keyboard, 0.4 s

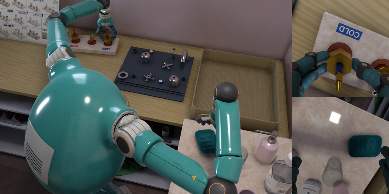R 256 933 677, -1 100 0, -19 0 98, 126, tips 0 -75 146, 12 74 147, -12 74 147. L -213 1115 1519, 1 100 0, -98 1 -20, 33, tips 0 24 145, 12 -26 146, -12 -26 147. Base. Camera 1187, 1 73 68, 100 -1 0

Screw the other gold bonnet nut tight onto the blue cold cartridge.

L> a1 e28 x16 thumb 0 -1 -1 index 0 1 -1 middle 0 2 -2
